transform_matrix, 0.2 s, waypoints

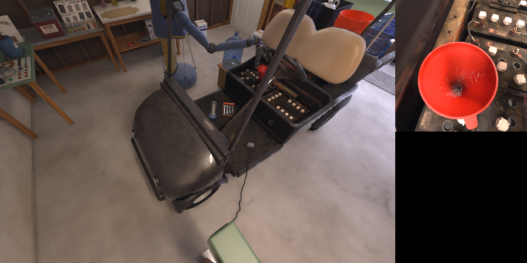R 1150 -439 700, 47 -36 -80, -60 -80 1, 152, tips 0 -108 166, 15 107 168, -15 106 168. Base. Camera 685 -2346 1822, -10 58 -81, 99 16 0
matrix: 0.650 -0.597 0.470 1.150 -0.475 -0.802 -0.363 -0.439 0.594 0.013 -0.805 0.700; gripper: 0.152; thumb: 0.000 -0.108 0.166; index: 0.015 0.107 0.168; middle: -0.015 0.106 0.168
base: 0.000 0.000 0.000

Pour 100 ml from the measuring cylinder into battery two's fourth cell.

matrix: 0.650 -0.598 0.469 1.151 -0.475 -0.801 -0.363 -0.439 0.593 0.014 -0.805 0.700; thumb: 0.000 -0.109 0.165; middle: -0.015 0.107 0.168
